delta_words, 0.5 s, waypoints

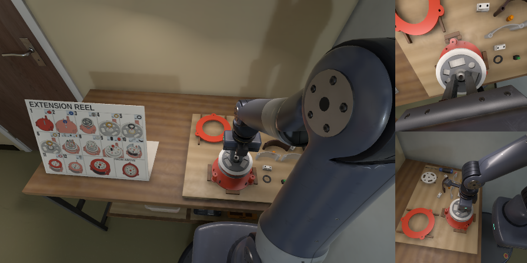R 137 582 349, 0 100 0, 100 0 -7, 19. Base. Camera 1511, 0 78 62, 100 0 0

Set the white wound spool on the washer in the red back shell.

R down 9 tipaway 0 close 19 B500500500
